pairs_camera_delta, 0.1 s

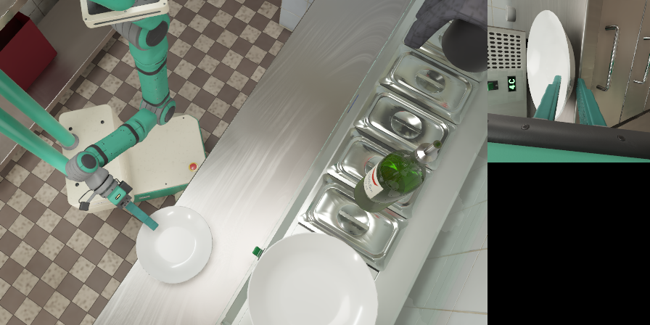R -286 192 1327, 66 66 37, -42 -8 90, 28. Camera 1357, 0 -29 -96

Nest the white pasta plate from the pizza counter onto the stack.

position x=+1 y=+2 z=+1 rotation rx=-0.1 ry=+0.0 rz=+0.1
